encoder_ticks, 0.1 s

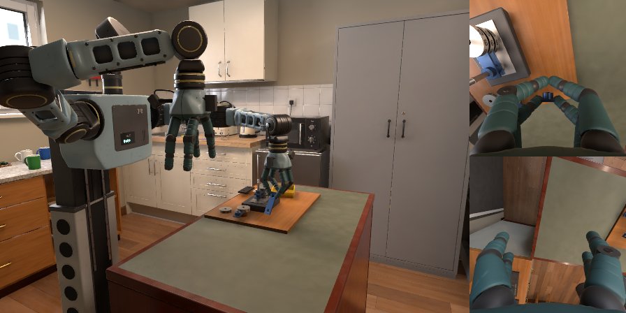R joints 128 59 -113 90 -71 101 119, 481 -339 1144, 0 0 -100, 0 100 0, 112, tips 19 -66 131, 19 66 131, -19 66 131, -19 -66 131. L joints 90 10 -95 50 -87 86 12, 596 78 959, 0 0 -100, 88 -48 0, 0, tips 19 8 128, 19 -6 127, -19 -16 131, -19 17 131. Torso joints 719. Base. Camera 730 -905 1253, -27 95 -18, 96 27 -1
3508,2721,767,3073,1239,3195,3401,112,19,-66,131,19,66,131,-19,66,131,-19,-66,131,3068,2159,965,2622,1058,3023,2184,0,19,8,128,19,-6,127,-19,-16,131,-19,17,131,719,0,0,2048

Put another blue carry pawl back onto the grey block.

3508,2721,767,3073,1239,3195,3401,112,19,-66,131,19,66,131,-19,66,131,-19,-66,131,3073,2160,967,2622,1060,3029,2183,0,19,8,127,19,-4,126,-19,-2,125,-19,3,126,719,0,0,2048
